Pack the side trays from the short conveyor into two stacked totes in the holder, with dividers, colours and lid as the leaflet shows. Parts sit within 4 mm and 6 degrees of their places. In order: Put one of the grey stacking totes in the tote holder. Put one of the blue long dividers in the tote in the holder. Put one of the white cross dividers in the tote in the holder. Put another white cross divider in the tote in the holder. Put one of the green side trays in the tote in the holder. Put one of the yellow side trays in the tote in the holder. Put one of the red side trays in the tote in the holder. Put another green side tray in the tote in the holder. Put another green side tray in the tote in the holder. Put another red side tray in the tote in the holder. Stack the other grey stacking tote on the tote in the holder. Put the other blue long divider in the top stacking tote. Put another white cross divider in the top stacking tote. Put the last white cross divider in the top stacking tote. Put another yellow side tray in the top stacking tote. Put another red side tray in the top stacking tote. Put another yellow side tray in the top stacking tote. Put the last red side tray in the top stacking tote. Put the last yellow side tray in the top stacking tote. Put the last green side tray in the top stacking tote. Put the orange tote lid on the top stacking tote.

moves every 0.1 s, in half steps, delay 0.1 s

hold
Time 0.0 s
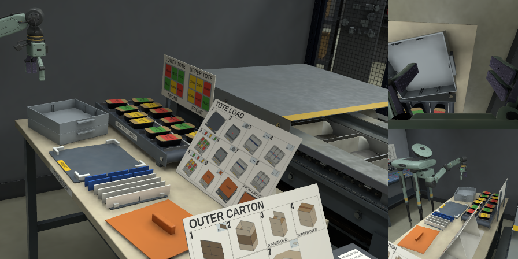C520 R346629725500600500442500581120e268606701

Re504510506
Re507522515
hold
hold
hold
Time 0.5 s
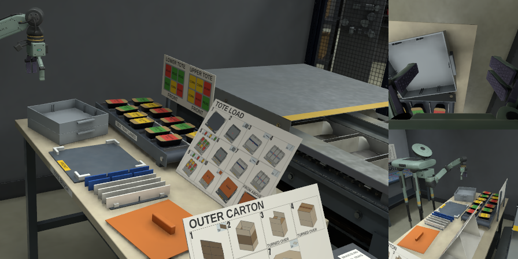C520 R346629725500600500442500581120e269608702

B503500499
B514500497
B530499494
B546499491
B554499489
B556499489
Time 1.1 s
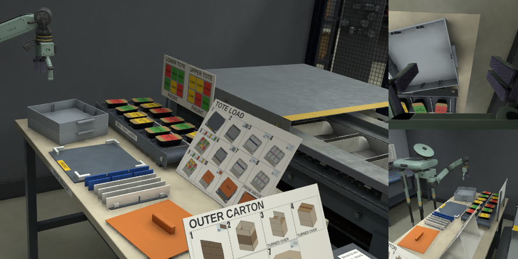C520 R357629730500600500443500582120e279608708

B550498490
B541498492
B525499494
hold
hold
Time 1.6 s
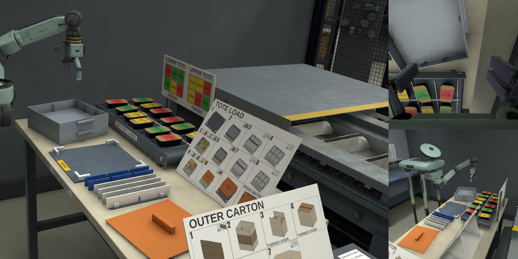C520 R382630740500600500446500584120e303608721

hold
hold
hold
hold
R504502498500506500460e500496498
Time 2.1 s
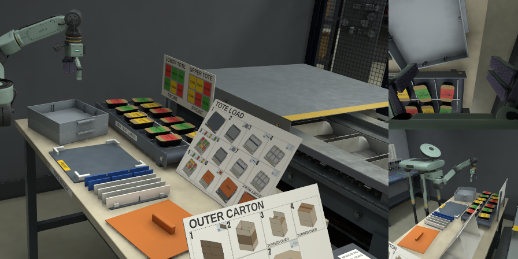C520 R381629740500600500446500584120e302608720

R508504499500514500460e500490496
R512508495500524500460e502486494
R517510493500532500460e506492498
R519512493500536500460e508494501
R520512496500538500460e508488499
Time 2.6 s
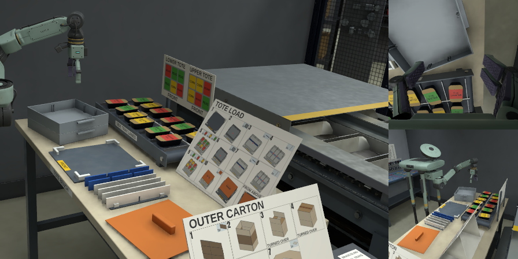C520 R384631739500600500463500593098e303606720

R521512494500538500460e510496503
R521514494500538500460e513508509
R521514494500536500460
R520512496500536500460
R521512494500536498467
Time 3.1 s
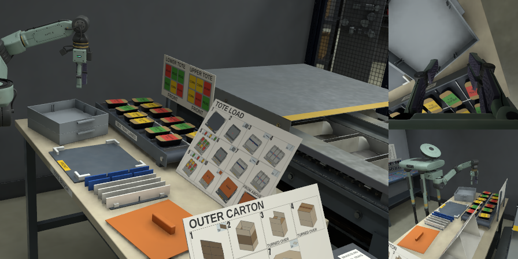C520 R389634737500600500493500600057e307607721

R521512494500538498500e512500503
R519512493500536500500e506484494
R519510493500536500500e512490499
R521514494500538500500e515508509
R521514494500538500500e519516514
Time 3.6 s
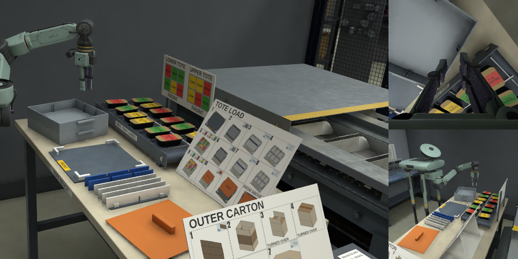C520 R395637735500600500530500595024e310607723

R521512494500536500500e517516511
R521512494500536500500e517514509
R520514496500536500500e514500503
R518514495500536500500e508490499
R514516495500528500500e504494498
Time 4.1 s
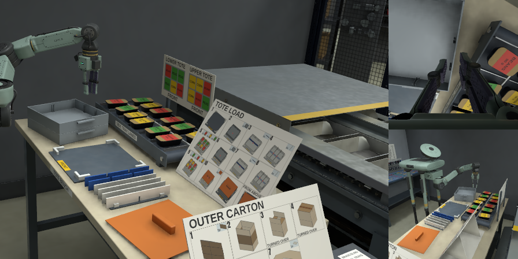C520 R400641734500600500560500580024e315610725

R510518495500518498500e502504502
R506514498500508498500
R500506500500504500500
hold
hold
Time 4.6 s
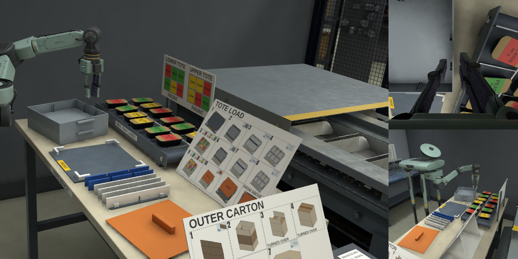C520 R402644733500600500569500572024e316610725

R500512500
R500528500
R500544500
R500552500
R500554500e490522505
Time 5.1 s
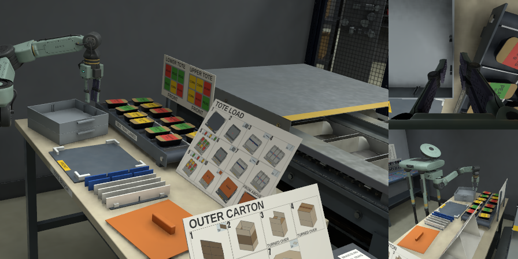C520 R402651733500600500569500572024e315613726

R500554500e490520503
R500546500
R500536500
R500518500
R500506500
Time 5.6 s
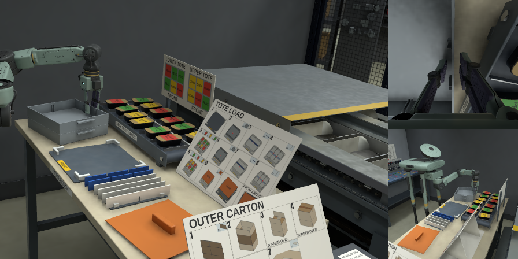C520 R402662733500600500569500572024e313619728

hold
R500500500500500500476
hold
hold
hold
hold
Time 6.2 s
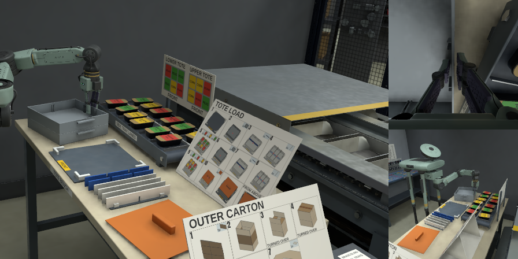C520 R402663733500600500569500572013e313619728

hold
hold
hold
R500496500
R500480500
R502462496
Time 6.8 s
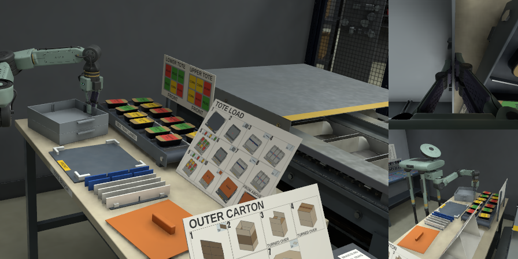C520 R402662733500600500569500573004e313619728

R518454473500502500500e520468496
R536454447498504502500
R552470424496508504500
R557492414494508504500e566484505
R561504411496508502500e570486503
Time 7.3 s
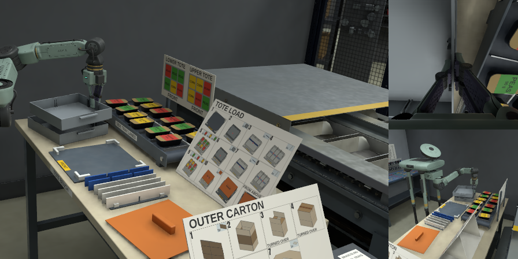C520 R408653724500600500571500571004e320613727

R561504407496510502500e574486502
R559504408494510504500e580490500
R561506409494510504500e585490497
R561506411496508504500e587492491
R559506410496508504500e587492487
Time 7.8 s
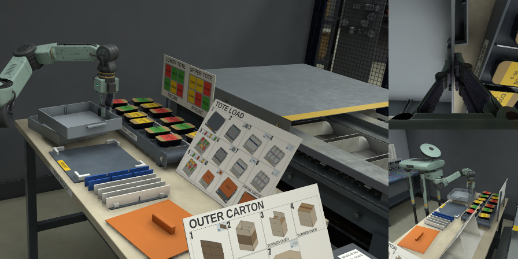C520 R424655700499600498576502565004e339610727

R559506410494508502500e588494483
R561504411494510502500e588494477
R559504410496510504500e591496471
R559508412496508504500e591500467
R557520416496508502500e583506468
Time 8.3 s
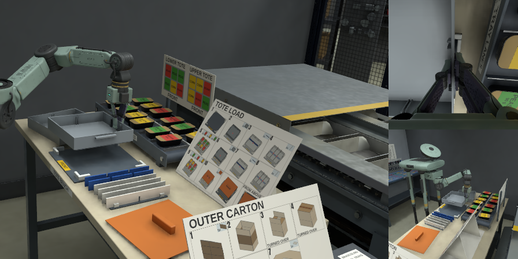C520 R440657676497600496581505559004e363608721

R552532424496508502500e577516470
R534538449e554520480
R518538473e529520492
R505522492e508514501
Re504506500
